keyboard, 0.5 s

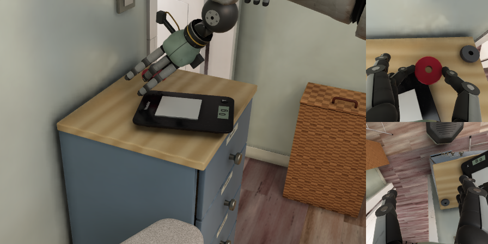R 223 241 1092, 0 100 0, -52 0 -85, 126, tips 0 -75 145, 23 74 147, 0 74 147, -23 74 147. L -53 415 967, -60 73 33, 50 1 87, 52, tips 0 39 145, 23 -81 144, 0 -31 146, -23 -77 145. Camera 479, 2 50 87, 100 -4 0

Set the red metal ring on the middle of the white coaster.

L> d56 f4 s80 j1 x15 index 0 3 0
